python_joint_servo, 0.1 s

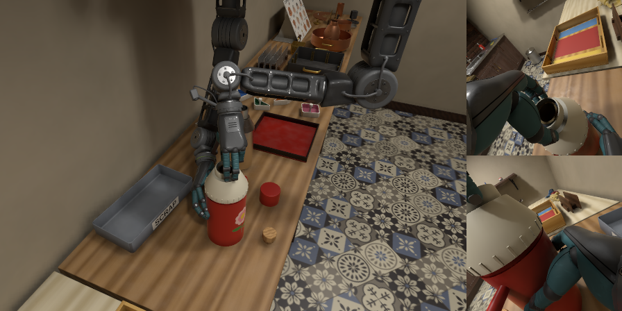R joints 2 -5 -22 41 124 -30 -72, 385 81 109, -2 88 -47, 100 3 1, 96, tips 15 -13 122, 21 103 125, 4 101 126, -12 97 123. L joints 0 8 -46 101 -31 -102 99, 379 99 258, 1 0 -100, -53 -85 0, 59, tips 16 -11 125, 24 -85 126, 6 -84 126, -11 -44 55. Torso joints 722. Base. Camera 815 550 802, -55 -55 -63, -72 70 3
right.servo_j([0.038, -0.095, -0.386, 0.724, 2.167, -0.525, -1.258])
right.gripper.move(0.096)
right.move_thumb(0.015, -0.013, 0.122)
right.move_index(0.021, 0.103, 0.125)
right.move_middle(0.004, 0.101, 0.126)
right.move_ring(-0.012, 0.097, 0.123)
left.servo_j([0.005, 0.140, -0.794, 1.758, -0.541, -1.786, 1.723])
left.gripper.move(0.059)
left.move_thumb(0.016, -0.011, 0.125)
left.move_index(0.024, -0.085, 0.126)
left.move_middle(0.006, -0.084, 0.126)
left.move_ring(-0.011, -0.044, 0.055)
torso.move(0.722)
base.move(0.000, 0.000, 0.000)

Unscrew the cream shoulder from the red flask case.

right.servo_j([0.039, -0.098, -0.386, 0.720, 2.166, -0.524, -1.259])
right.gripper.move(0.086)
right.move_thumb(0.014, 0.032, 0.123)
right.move_index(0.020, 0.072, 0.129)
right.move_middle(0.004, 0.078, 0.125)
right.move_ring(-0.011, 0.091, 0.124)
left.servo_j([0.004, 0.149, -0.802, 1.765, -0.538, -1.776, 1.709])
left.gripper.move(0.071)
left.move_thumb(0.016, -0.004, 0.125)
left.move_index(0.024, -0.091, 0.126)
left.move_middle(0.007, -0.091, 0.126)
left.move_ring(-0.010, -0.042, 0.061)
base.move(0.000, 0.000, -0.001)
